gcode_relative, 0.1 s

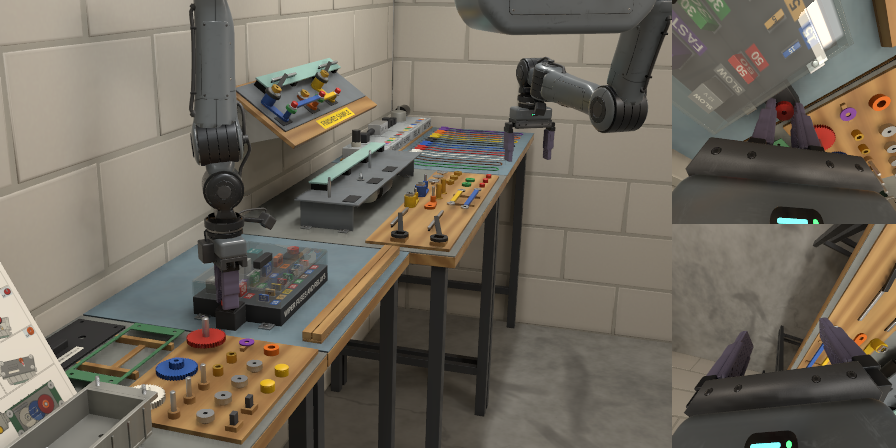R 503 -218 175, 0 0 -100, 0 100 0, 94. L -9 587 55, 1 0 -100, -97 -24 -1, 24. Base. Camera -1393 677 610, 94 -20 -29, -21 -98 0

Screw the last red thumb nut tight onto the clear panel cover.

T2 G91 G1 X0.0 Y0.0 Z0.0 A0.1 B-0.2 C-0.1 S0.0
